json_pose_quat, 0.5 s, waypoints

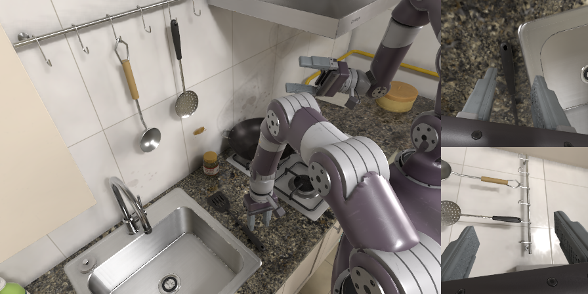R 418 -200 566, 76 62 17, -35 18 92, 94. L 392 -7 128, -7 13 -99, 55 83 7, 44. Camera 137 466 946, 48 -57 -67, -79 -62 -4
{"right": {"position": [0.418, -0.200, 0.566], "rotation": [0.450, 0.164, 0.625, 0.617], "gripper": 0.094}, "left": {"position": [0.392, -0.007, 0.128], "rotation": [0.051, -0.284, -0.956, -0.052], "gripper": 0.044}}

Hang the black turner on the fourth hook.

{"right": {"position": [0.418, -0.200, 0.565]}, "left": {"position": [0.370, -0.001, 0.085], "rotation": [0.052, -0.135, -0.989, -0.010]}}
